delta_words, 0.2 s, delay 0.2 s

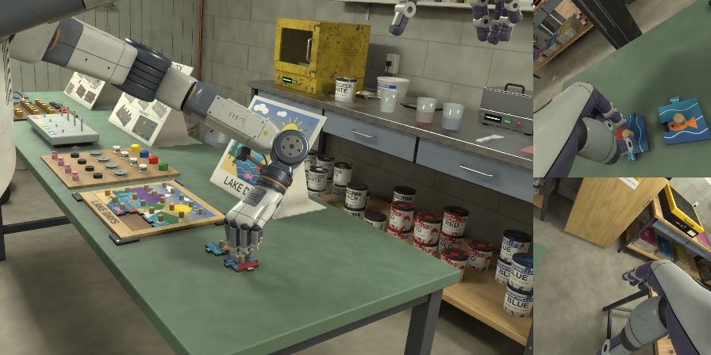R 205 9 628, 0 100 0, 97 0 26, 96, tips 15 -12 123, 21 106 124, 4 106 125, -13 107 122, -28 104 102. L -16 456 915, 0 100 0, 64 0 77, 2, tips 15 -32 124, 16 -55 126, 6 -44 73, -10 -40 65, -21 -39 59. Camera 478, 2 31 95, 100 -7 0

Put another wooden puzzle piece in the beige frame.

R right 1 L left 12 up 26 away 8 ccw 5 close 2t501486496i502510496m500500496r500500495l501500496
